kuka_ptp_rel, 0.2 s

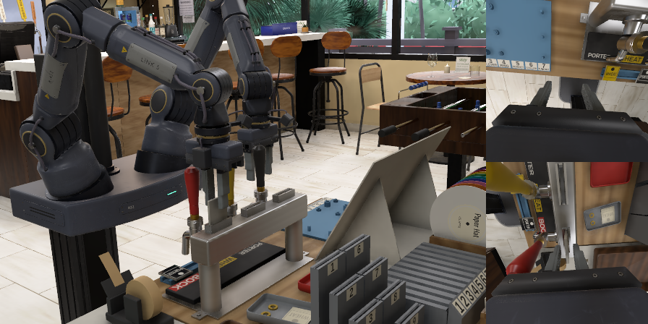R joints -11 41 -1 80 -21 65 -71, 542 -154 217, -1 0 -100, 100 1 -1, 23. L joints -4 24 6 118 -32 45 33, 387 177 171, 0 0 -100, 0 -100 0, 60. Torso joints 573. Base. Camera 1292 -952 579, -63 74 -25, 77 64 -4

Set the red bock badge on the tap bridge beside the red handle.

R: GRIP(29.9)
